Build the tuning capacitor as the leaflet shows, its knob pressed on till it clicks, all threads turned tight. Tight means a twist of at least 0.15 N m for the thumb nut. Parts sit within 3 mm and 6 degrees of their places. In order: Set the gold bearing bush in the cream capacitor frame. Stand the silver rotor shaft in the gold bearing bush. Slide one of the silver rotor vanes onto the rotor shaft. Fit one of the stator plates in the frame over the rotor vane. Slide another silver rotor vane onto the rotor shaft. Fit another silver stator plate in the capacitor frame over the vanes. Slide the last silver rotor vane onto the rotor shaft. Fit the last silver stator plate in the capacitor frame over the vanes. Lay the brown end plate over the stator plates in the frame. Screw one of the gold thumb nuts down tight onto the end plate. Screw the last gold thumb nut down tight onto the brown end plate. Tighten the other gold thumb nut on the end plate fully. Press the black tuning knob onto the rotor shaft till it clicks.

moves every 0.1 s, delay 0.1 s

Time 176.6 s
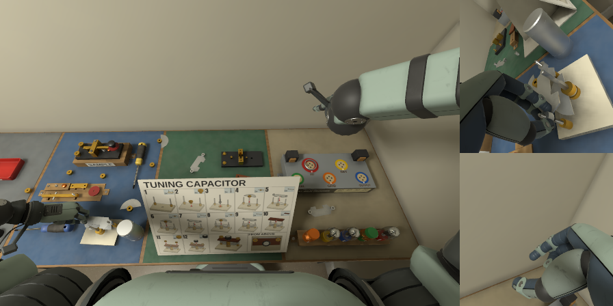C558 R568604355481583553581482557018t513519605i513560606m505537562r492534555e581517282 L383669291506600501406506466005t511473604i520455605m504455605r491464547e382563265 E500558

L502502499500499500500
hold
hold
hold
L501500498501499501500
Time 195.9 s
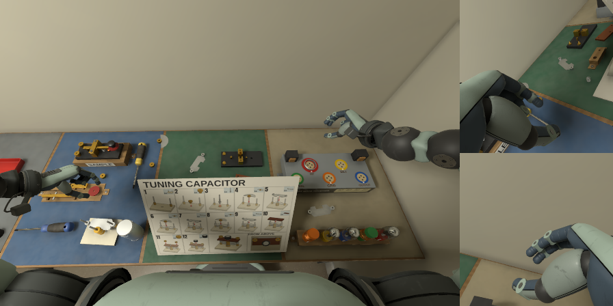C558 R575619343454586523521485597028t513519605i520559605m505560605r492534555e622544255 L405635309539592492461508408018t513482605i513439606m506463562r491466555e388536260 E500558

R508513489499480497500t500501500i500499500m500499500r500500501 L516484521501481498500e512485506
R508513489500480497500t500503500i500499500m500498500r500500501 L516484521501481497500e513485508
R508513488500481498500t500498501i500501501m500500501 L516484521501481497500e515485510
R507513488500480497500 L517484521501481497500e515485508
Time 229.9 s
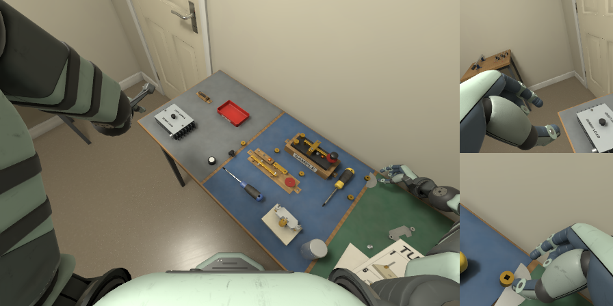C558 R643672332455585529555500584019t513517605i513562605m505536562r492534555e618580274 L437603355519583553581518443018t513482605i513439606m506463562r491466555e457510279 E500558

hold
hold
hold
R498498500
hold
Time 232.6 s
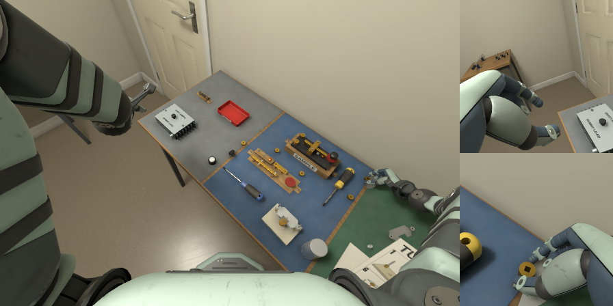C558 R639683334455585529556500583011t514520605i513551606m505536562r492534555e615591276 L437603355519583553581518443018t513482605i513439606m506463562r491466555e457510280 E500558

Ri501494500
Rt499506499i501497499
Rt499510497i501493497m500500499r500500499
Rt499515496i501490496m500500497r500500497
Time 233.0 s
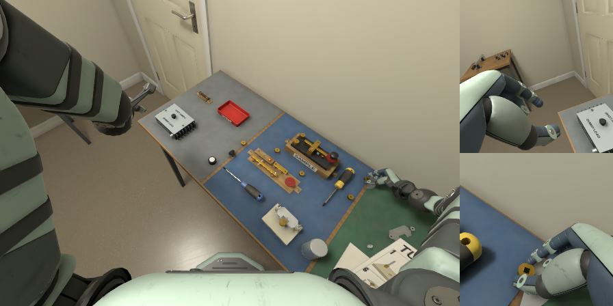C558 R639683334455585529556500583010t514520605i514549605m505537562r492534555e615591276 L437603355519583553581518443018t513482605i513439606m506463562r491466555e457510280 E500558

Rt500516496i501490496
Rt500516496m500500497
Rm500500497r500500498
Rr500500498
Rm500500497r500500498
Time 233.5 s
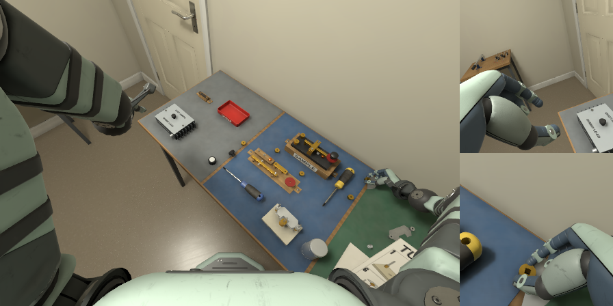C558 R639683334455585529556500583009t514521605i513548605m505537557r492534551e615591276 L437603355519583553581518443018t513482605i513439606m506463562r491466555e457510280 E500558

hold
R498499501m500500498r500500498
R498494501m500500498r500500498
R499487500
R500478499t501512497i502491497m500500498r500501498
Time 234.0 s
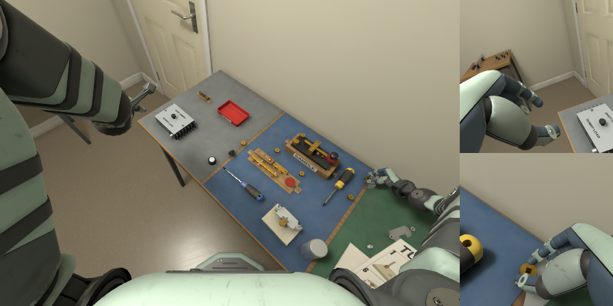C558 R638681334456585529556500583007t513523605i513549605m506537554r492534549e615588276 L437603355519583553581518443018t513482605i513439606m506463562r491466555e457510279 E500558

R499475498t501508498i501494498m500501499
R498482498t501507499i501495499m500501500r499502500
R499492498m500500502
Rr500500502
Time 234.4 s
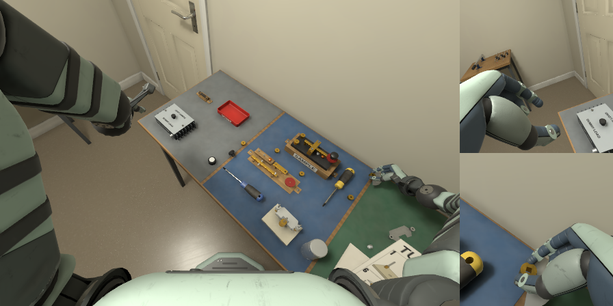C558 R638675334456585530556500583008t513523605i513551606m506538554r491536548e617580277 L437603355519583553581518443018t513482605i513439606m506463562r491466555e457510279 E500558

Rt501506499i501493498
hold
hold
R487491493500495499500
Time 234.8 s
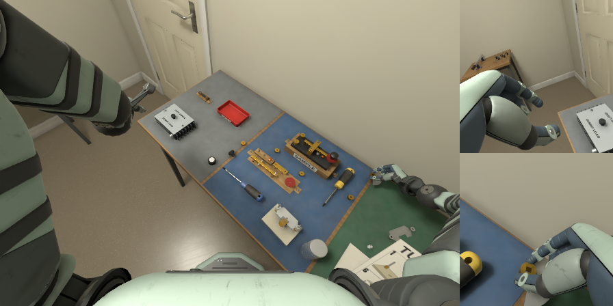C558 R638675334456585530556500583008t514523605i514551606m506537555r492535549e617581277 L437603355519583553581518443018t513482605i513439606m506463562r491466555e457510279 E500558

R474483488500490499500
R463477484501486500500
R459475481501483500500t501507498i501492498
R456473479500482500500t501509498i501491497
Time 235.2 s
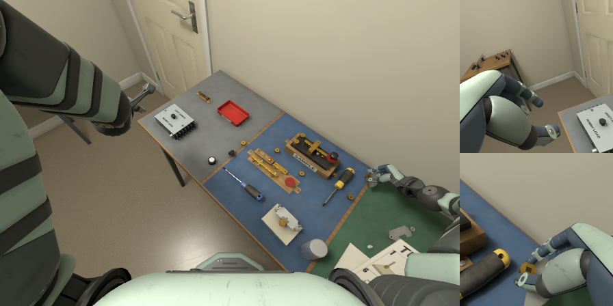C558 R625667328452585522540499592008t514523605i514550606m506537555r492535549e616570279 L437603355519583553581518443018t513482605i513439606m506463562r491466555e457510279 E500558

R455474479500482499500t501510497i501490496m500500499r500501499
R454475479500481500500t501511497i501489496m500500498r500501498
R454477479500481500500t502512497i502488496
R453478478501482500500t502513496
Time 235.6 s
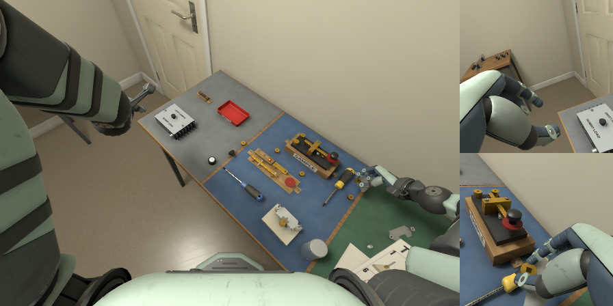C558 R607657319448585509515499599007t514523605i513550605m506537554r492536548e611558284 L437603355519583553581518443018t513482605i513439606m506463562r491466555e457510279 E500558

R452480478501482500500m500501499
R452482478500482500500r500500499e488480506
R452485478500482500500e488481505
R451488477500482500500
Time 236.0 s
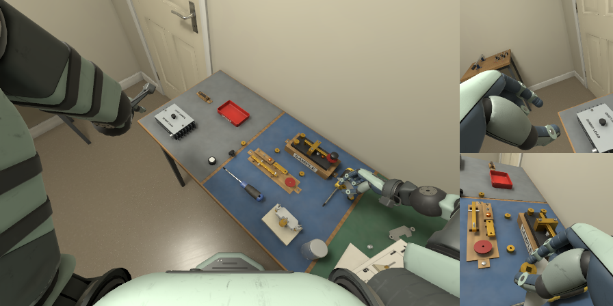C558 R588650310448585497489498599007t515524605i514550606m506538553r492536547e606550287 L437603355519583553581518443018t513482605i513439606m506463562r491466555e457510279 E500558

R450491476500481500500
R449493477500481501500
R449496477501482501500
R450500477501482500500
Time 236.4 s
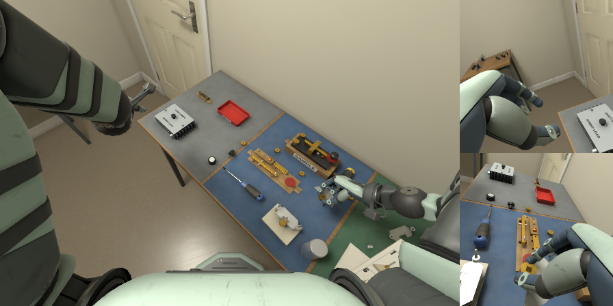C558 R567647300450585484464497593007t515524605i514550606m506538553r492536547e598547293 L437603355519583553581518443018t513482605i513439606m506463562r491466555e457510279 E500558

R451504477500483500500
R456513479500483500500t501510498i501490497
R464521484500485500500t500506499i500493498
R479525491500490500500t500505499m500499501r500500501
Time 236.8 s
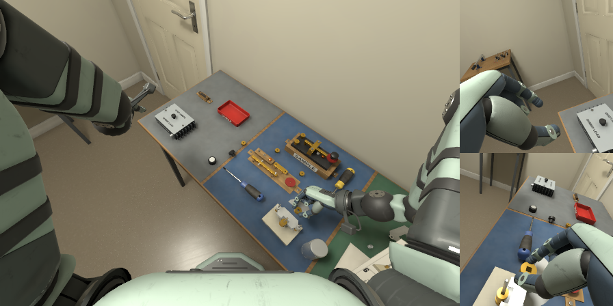C558 R549652292456585473443497582008t514524605i513550606m506538553r492536547e590553300 L437603355519583553581518443018t513482605i513439606m506463562r491466555e458510279 E500558

R492523496500495500500m500499502r500499502
R499515498i501493498
Rm500500502r500499502
hold
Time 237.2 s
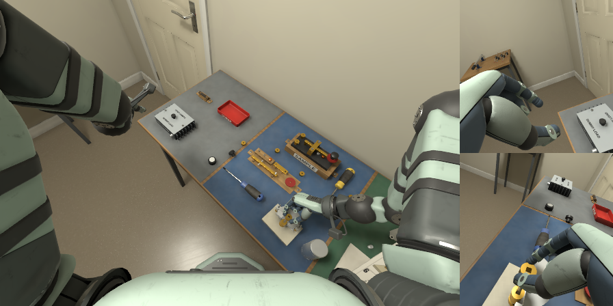C558 R547659291457585470439497579008t514523605i513550606m506537555r492535549e589560302 L437603355519583553581518443018t513482605i513439606m506463562r491466555e457510278 E500558

R499499499501500500500
hold
hold
hold
hold
